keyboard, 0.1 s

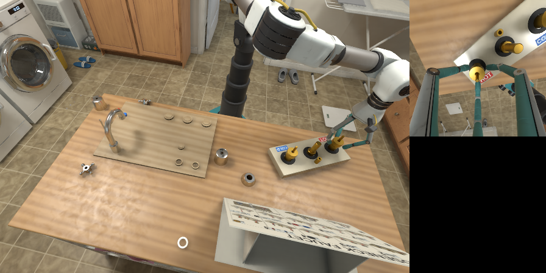R 546 617 445, 0 100 0, -61 0 79, 47, tips 0 -30 200, 26 15 199, -26 15 200. Base. Camera 698, 4 81 59, 100 -5 0

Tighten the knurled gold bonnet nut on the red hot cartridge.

> x9 thumb 0 3 0 index -2 -2 0 middle 2 -1 0
